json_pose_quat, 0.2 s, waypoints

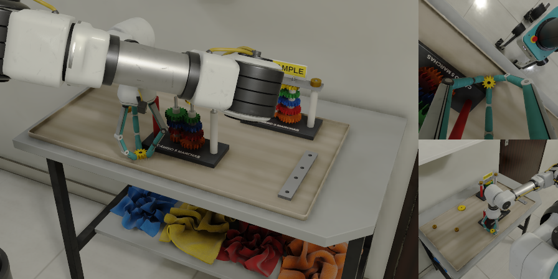R 416 -146 17, 0 0 -100, -29 96 0, 25, tips 0 -17 199, 17 11 199, -16 11 199. Base. Camera -379 -822 739, 71 43 -55, 52 -85 0
{"arm": {"position": [0.416, -0.146, 0.017], "rotation": [0.000, 0.148, -0.989, -0.002], "gripper": 0.025, "thumb": [0.000, -0.017, 0.199], "index": [0.017, 0.011, 0.199], "middle": [-0.016, 0.011, 0.199]}, "base": [0.000, 0.000, 0.000]}

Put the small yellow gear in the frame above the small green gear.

{"arm": {"position": [0.417, -0.146, 0.017], "gripper": 0.010, "thumb": [0.000, -0.011, 0.197], "index": [0.008, 0.005, 0.196], "middle": [-0.008, 0.005, 0.196]}}
